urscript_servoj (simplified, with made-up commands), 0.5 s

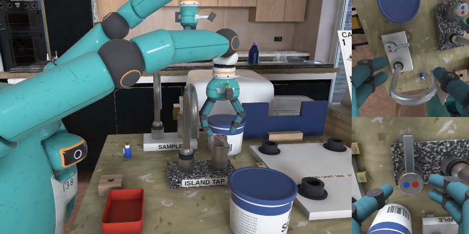R joints 127 16 -117 33 -37 92 36, 562 10 1134, 0 0 -100, -100 2 0, 48, tips 0 -33 145, 12 33 146, -12 33 146. L joints 134 49 -91 50 -59 115 -73, 496 192 1323, 0 -1 -100, -26 -96 1, 63, tips 0 41 146, 12 -39 147, -12 -39 147. Torso joints 484. Base. Camera 357 -698 1395, 10 95 -30, 99 -11 0
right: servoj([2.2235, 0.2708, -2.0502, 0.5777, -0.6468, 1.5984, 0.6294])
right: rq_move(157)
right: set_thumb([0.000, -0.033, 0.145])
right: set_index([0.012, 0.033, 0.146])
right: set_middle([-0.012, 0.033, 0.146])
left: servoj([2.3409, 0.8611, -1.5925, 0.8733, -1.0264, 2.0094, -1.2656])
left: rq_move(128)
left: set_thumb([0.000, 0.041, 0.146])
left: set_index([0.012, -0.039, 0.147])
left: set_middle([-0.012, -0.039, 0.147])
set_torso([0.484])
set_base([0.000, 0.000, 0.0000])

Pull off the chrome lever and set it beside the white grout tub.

right: servoj([2.2132, 0.2806, -2.1043, 0.6488, -0.6007, 1.5180, 0.6344])
right: rq_move(186)
right: set_thumb([0.000, -0.029, 0.146])
right: set_index([0.012, 0.024, 0.147])
right: set_middle([-0.012, 0.024, 0.147])
left: servoj([2.3330, 0.8565, -1.5942, 0.8673, -1.0267, 2.0075, -1.2702])
left: rq_move(127)
left: set_index([0.012, -0.040, 0.147])
left: set_middle([-0.012, -0.040, 0.147])
set_torso([0.485])
